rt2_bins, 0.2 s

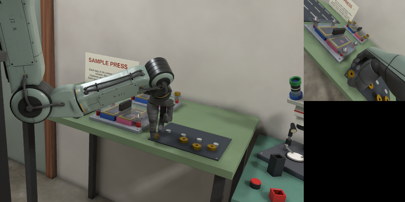R 388 -300 32, 2 0 -100, 100 8 2, 40, tips 19 26 149, 31 86 150, 8 85 150, -13 48 80. Camera -491 -542 431, 91 27 -31, 31 -95 8

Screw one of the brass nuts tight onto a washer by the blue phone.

0 128 128 121 128 128 129 167 128 128 128 128 128 128 128 128 128 128 128 128
